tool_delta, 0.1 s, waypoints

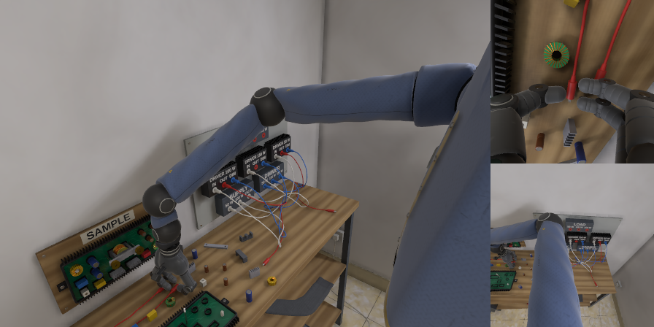R -272 743 711, -9 99 14, -89 -15 43, 15, tips 0 -20 158, 15 18 159, -15 18 160. Base. Camera 750, -2 40 92, 100 6 0

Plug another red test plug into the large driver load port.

R502500499500501499499t500500500i500499500m500500500 B500500500
